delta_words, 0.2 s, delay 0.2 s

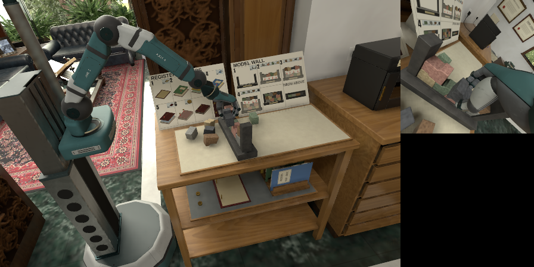R 69 581 913, 6 100 -3, 99 -6 16, 31, tips 16 20 124, 23 66 125, 6 66 126. Base. Camera 733, -6 59 81, 99 11 0

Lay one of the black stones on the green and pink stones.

R right 28 down 9 away 27 tipnear 1 ccw 3 tipleft 3 close 15t500512498i500495499m500494498 B500500500
